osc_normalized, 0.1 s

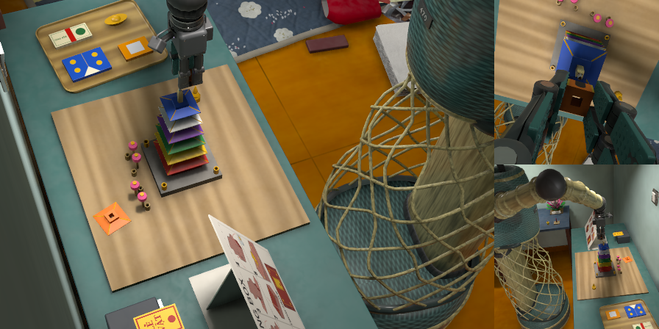R 651 -76 342, 1 1 -100, 17 -99 -1, 28. Camera 822 884 1478, -18 -52 -83, -97 22 7

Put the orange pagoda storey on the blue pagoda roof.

[0.039, 0.009, -0.008, 0.000, 0.000, 0.000, 0.56]
